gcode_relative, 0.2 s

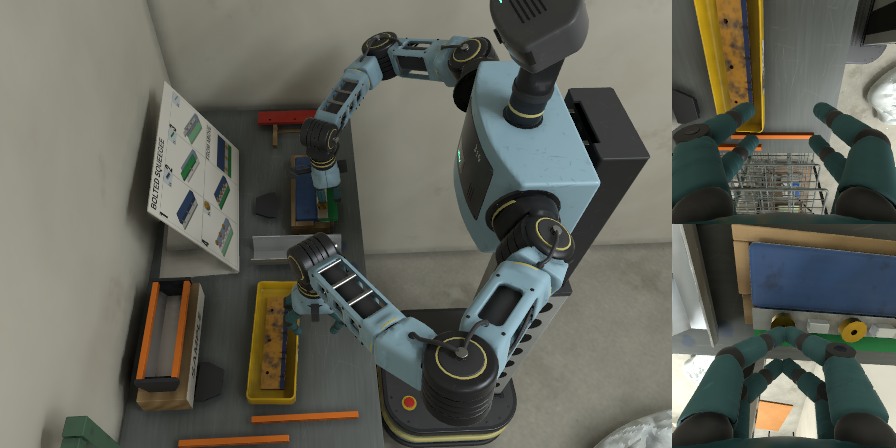R 385 -175 81, -10 -2 -99, 10 -99 1, 0, tips 19 -4 130, 19 6 131, -19 3 131, -19 -7 130. L 424 217 175, 0 0 -100, -100 -1 0, 54, tips 19 35 131, 19 -35 131, -19 -35 130, -19 34 131. Base. Camera 412 704 1125, -3 -61 -80, -100 4 1

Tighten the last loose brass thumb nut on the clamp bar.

T1 G91 G1 X3.5 Y-6.4 Z-0.1 A0.0 B-0.2 C24.4 S0.6
